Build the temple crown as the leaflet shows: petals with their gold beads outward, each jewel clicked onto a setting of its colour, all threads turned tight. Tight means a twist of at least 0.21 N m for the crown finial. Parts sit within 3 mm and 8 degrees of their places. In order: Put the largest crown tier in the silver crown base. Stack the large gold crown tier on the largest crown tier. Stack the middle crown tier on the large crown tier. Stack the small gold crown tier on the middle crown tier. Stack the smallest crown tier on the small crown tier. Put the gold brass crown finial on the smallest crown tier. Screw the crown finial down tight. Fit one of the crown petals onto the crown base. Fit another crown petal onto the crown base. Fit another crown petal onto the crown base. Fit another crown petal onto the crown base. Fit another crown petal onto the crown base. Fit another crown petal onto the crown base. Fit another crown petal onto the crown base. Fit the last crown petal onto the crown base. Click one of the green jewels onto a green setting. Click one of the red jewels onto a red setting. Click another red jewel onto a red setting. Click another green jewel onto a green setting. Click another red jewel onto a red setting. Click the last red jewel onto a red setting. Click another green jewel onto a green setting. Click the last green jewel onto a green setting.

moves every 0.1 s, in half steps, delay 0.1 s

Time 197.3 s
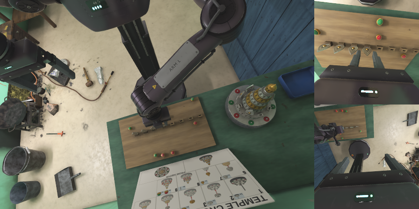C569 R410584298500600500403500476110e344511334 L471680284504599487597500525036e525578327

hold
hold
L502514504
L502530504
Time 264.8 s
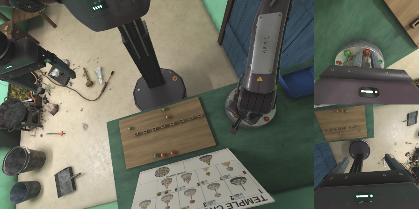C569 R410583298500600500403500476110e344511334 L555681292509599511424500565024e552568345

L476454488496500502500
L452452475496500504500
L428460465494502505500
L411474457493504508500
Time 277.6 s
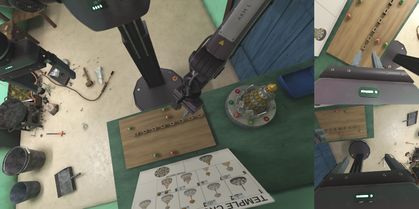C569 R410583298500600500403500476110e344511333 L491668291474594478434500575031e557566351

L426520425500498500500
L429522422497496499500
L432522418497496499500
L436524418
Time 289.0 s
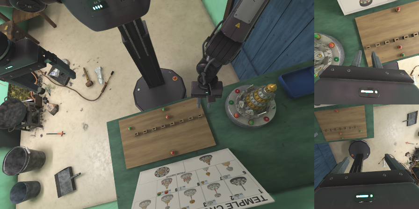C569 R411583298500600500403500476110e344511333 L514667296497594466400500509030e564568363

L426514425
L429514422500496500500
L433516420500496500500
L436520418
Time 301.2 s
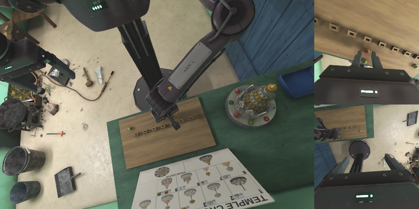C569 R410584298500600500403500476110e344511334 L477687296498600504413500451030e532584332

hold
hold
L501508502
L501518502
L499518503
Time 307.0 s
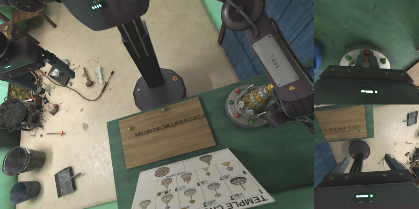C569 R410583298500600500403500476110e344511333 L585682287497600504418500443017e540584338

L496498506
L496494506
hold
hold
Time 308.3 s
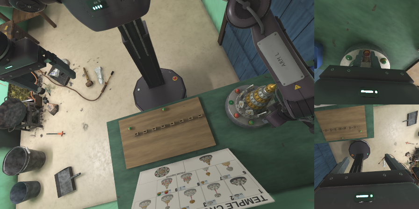C569 R411583298500600500403500476110e343511334 L585682287497600504418500443024e542583339

L497476499
L498454492498498501500
L486442480497496499500
L465442471496496497500
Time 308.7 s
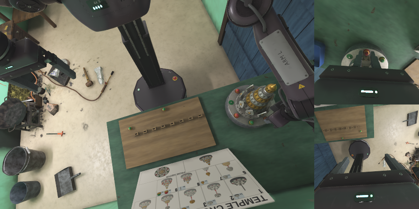C569 R411583298500600500403500476110e344511334 L585676285497600504418500442024e543578339

L438452471496494497500
L418464476496492496500
L404474483495492494500
L395482488493492495500
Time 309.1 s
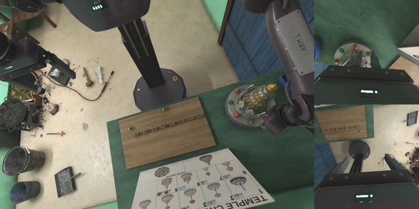C569 R411583298500600500403500476110e343511334 L572667278500600500421500438024e552570345

L391490497494492496500
L392494503493492495507
L393500509493490495500
L394502516492488493500
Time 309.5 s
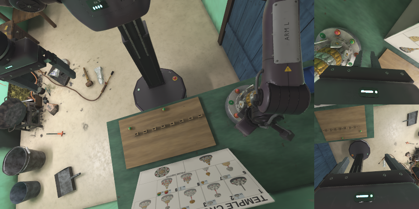C569 R410583298500600500403500476110e344511334 L549665277505600495426500433024e555570349

L396504521492488493500
L397506523492488493500e484508481
L399510526492488493500e478508475
L401510530492488493500
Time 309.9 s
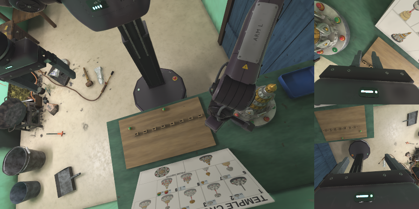C569 R410583298500600500403500476110e344511334 L526666281511599489432500427031e553572347

L402514536494488492500
L402514536494488492500e451506453
L404516540494490492500e440488443
L407516542494490492500e429480440
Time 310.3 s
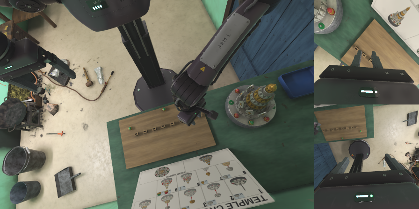C569 R410583298500600500403500476110e344511334 L504670288519597485439500421031e544573338

L410520548495490494500e419484442
L411524550495490494500e409488445
L416530551496492493500e406496451
L422534553497492495500e409520466
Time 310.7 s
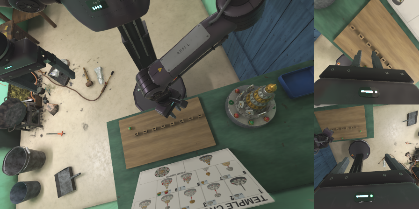C569 R410583298500600500403500476110e344511333 L484675298525595483444499417031e525570326

L442538545498494496500
L463540532498496496500
L484534517
L497522508
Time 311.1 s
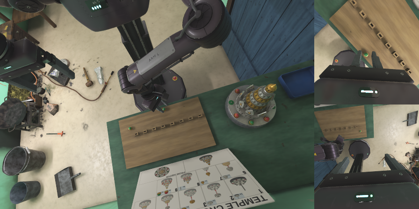C569 R410584298500600500403500476110e344511333 L473683306529594482448500415031e513578323

L502510504
hold
L501500502
hold
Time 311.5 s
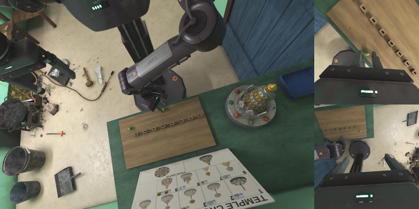C569 R410584298500600500403500476110e344511333 L473686307529594483448500415031e513579324

hold
L503508501
L503518501
L503520501
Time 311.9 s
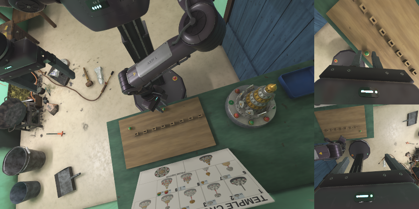C569 R410584298500600500403500476110e344511333 L473687306529594482448500415031e513580324

L501518502
L501510502
hold
hold
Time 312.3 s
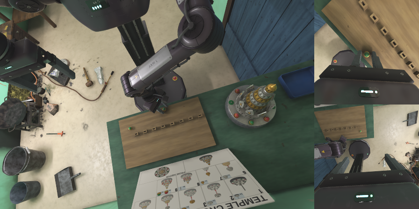C569 R410584298500600500403500476110e344511333 L473690306529594483448500415031e512581324

L502500504498498501469
hold
L501498502500500500500
L501498502
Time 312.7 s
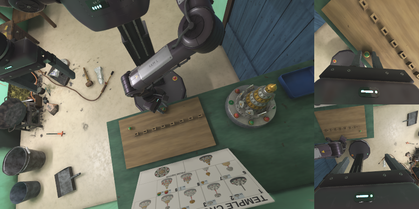C569 R410584298500600500403500476110e344511333 L473690306529594482448500414031e512582324

hold
hold
hold
hold
L502490504
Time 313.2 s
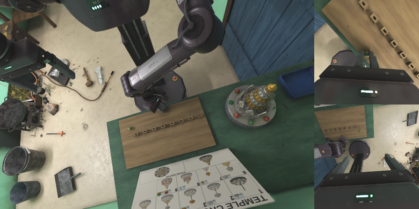C569 R410584298500600500403500476110e344511333 L473690306529594482448500414017e512581324

L504470503500498500500
L517452503500496500500
L547444503500494500500e540448500
L573446503500492500500e552434505
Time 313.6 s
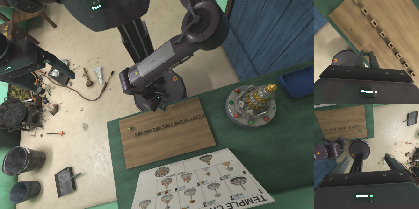C569 R410584298500600500403500476110e344511333 L477682306529594483451500413017e517575324

L590454506500490500500e569438517
L598464507500488500500
L602472507500486500500
L604478506502486499500
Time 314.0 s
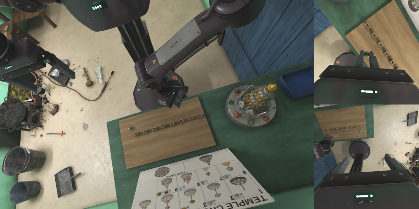C569 R410584298500600500403500476110e344511333 L498673307531594485459499409017e534564330

L604482506502486499500
L604486506500484500500
L604490506499484498500
L605492503499486498500
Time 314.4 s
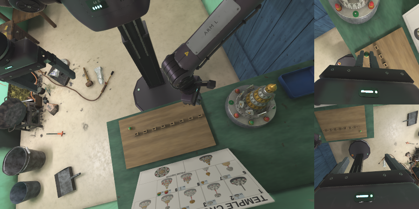C569 R410583298500600500403500476110e344511333 L521670308532594490469500405017e550560342

L605498503500486500500e554502562
L603504504500488500500e551516566
Re504498496 L600514503499490498500e542524562
L589522502497490499500e526522547
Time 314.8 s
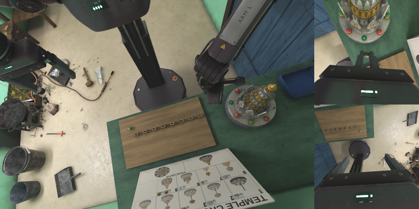C569 R410583298500600500403500476110e344511334 L544672308533594493478500402017e561562357

L562530502500492500500e514528527
L534530501500496500500e504530512
L512524501
L501514502
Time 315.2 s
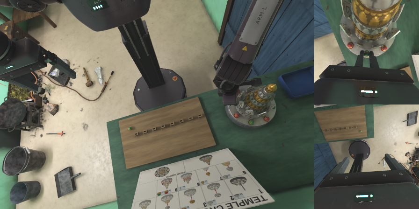C569 R411583298500600500403500476110e344511333 L553678308533594494482500402017e563567361

L496506502
hold
hold
hold
hold
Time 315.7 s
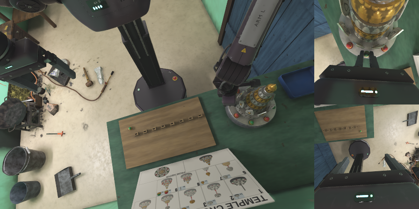C569 R411583298500600500403500476110e344511334 L553679308533594494482500402017e563567361

hold
L496498502
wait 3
L498504501
L496510502
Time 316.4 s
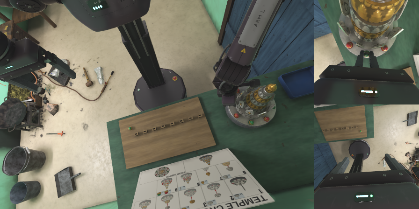C569 R410583298500600500403500476110e344511334 L553679308533594494482500402017e563568361

L496512502
L498512501
L498514501
L499514503
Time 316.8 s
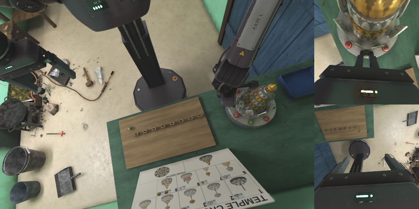C569 R410583298500600500403500476110e344511333 L552682308534594494482500402017e562569359

L499516503
hold
L499510503
L499504503
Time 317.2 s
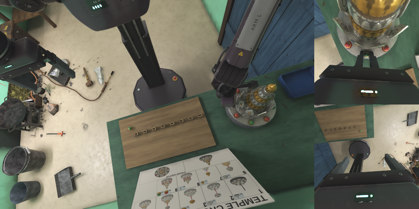C569 R410583299500600500403500476110e344511333 L553682308534594493482500402017e562569359

L499500503
L497496504
hold
hold
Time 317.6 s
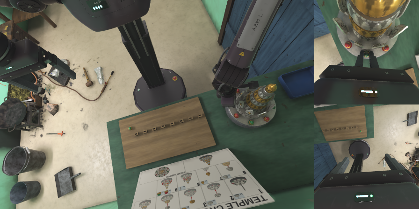C569 R411584298500600500403500476110e344511333 L553682308534594494482500402017e562569360

hold
hold
L496494502500500500510
L496494502500500500507
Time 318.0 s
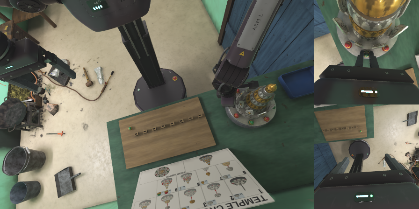C569 R411583298500600500403500476110e344511334 L553682308534594494482500402017e562569360

hold
hold
hold
L499498503
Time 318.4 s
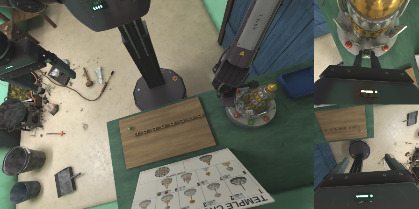C569 R410583298500600500403500476110e344511334 L552681308534594494482500402024e562569360

L499496503
L495478503
L481458503501498502500
L452446502500494504500
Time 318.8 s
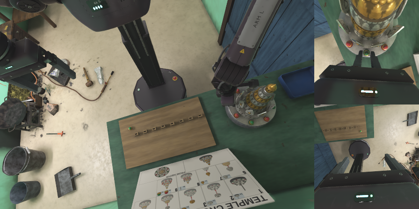C569 R411583298500600500403500476110e344511333 L551677308533594494483500402024e563567361

L423446499501490506500e485484470
L403458491502488508500e472488449
L391472488502486508500e459498436
L386484484503484510500e450490427
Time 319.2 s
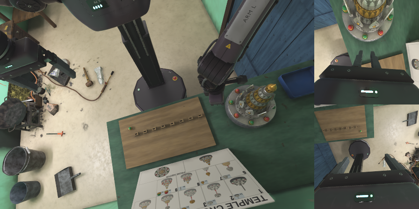C569 R410583298500600500403500476110e344511333 L531668307528596497491499400024e558565352

L388492483502484513507e444484430
L389496480500484513500e442498438
L388500483500482513500e443512446
L387504481498480514500e444518452
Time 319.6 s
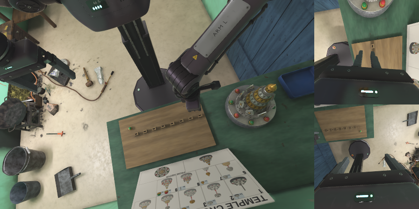C569 R410584298500600500403500476110e344511333 L506667302519598501504500400024e546564338

L388508478499478516500
L390510477499478516500
L390512477496478515500
L389514475495480516500
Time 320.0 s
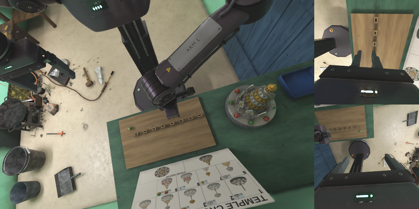C569 R410583298500600500403500476110e344511334 L482669296507600502521500402031e534570330

L390516477495480516500
L392516476496480513500e434526475
L392518476496482513500e425522475
L393522475495484512500e424528482
